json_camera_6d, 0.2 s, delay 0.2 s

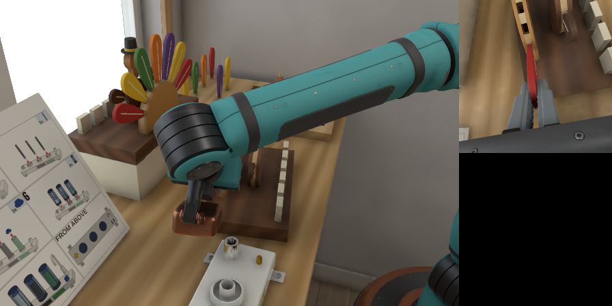R -29 59 761, 9 33 94, 98 11 -14, 7. Base. Camera 554, 3 -86 -51
{"arm": {"position": [-0.029, 0.059, 0.761], "rotation": [0.149, -0.937, 0.316, 0.985, 0.110, -0.136], "gripper": 0.007}, "base": [0.000, 0.000, 0.000]}

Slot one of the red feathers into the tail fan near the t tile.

{"arm": {"position": [-0.029, 0.059, 0.761], "rotation": [0.149, -0.937, 0.316, 0.985, 0.110, -0.136], "gripper": 0.025}, "base": [0.000, 0.000, 0.000]}
